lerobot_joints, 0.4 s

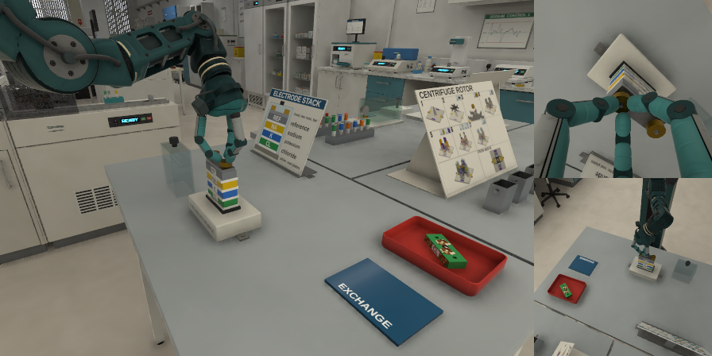R joints -27 36 68 -41 -107 -91, 540 156 165, 1 1 -100, -28 96 0, 12, tips 0 -14 148, 13 7 149, -12 7 149. Torso joints 835. Base. Camera 328 -419 385, 44 80 -41, 88 -48 0
{"j1.pos": -26.8, "j2.pos": 36.5, "j3.pos": 67.7, "j4.pos": -41.3, "j5.pos": -107.3, "j6.pos": -90.8, "grip.pos": 8, "thumb_x.pos": 0.0, "thumb_y.pos": -14.3, "thumb_z.pos": 148.4, "index_x.pos": 12.6, "index_y.pos": 7.3, "index_z.pos": 149.2, "middle_x.pos": -12.0, "middle_y.pos": 6.9, "middle_z.pos": 149.2, "t1.pos": 834.5, "forward.pos": 0.0, "left.pos": 0.0, "turn_left.pos": 0.0}

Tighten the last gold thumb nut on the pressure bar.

{"j1.pos": -26.5, "j2.pos": 30.8, "j3.pos": 76.9, "j4.pos": -38.8, "j5.pos": -95.4, "j6.pos": -110.8, "grip.pos": 24, "thumb_x.pos": 0.0, "thumb_y.pos": -27.2, "thumb_z.pos": 153.1, "index_x.pos": 22.7, "index_y.pos": 13.5, "index_z.pos": 153.1, "middle_x.pos": -22.1, "middle_y.pos": 13.0, "middle_z.pos": 153.2, "t1.pos": 834.2, "forward.pos": 0.0, "left.pos": 0.0, "turn_left.pos": 0.0}
